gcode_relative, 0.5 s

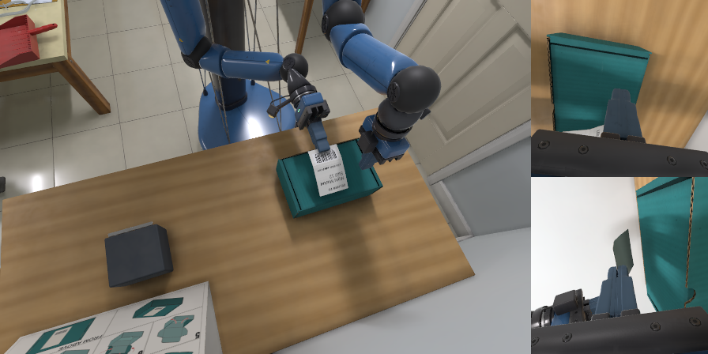R 579 -99 141, 96 -26 -14, -13 3 -99, 0. L 668 -33 143, 16 -5 -99, 95 -26 17, 0. Base. Camera 731 -400 699, -27 24 -93, 54 84 6

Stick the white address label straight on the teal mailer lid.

T1 G91 G1 X-3.3 Y3.4 Z-32.2 A0.0 B0.0 C0.0 S0.0
T2 G91 G1 X0.3 Y-74.9 Z-26.8 A-0.5 B-2.0 C0.3 S0.3
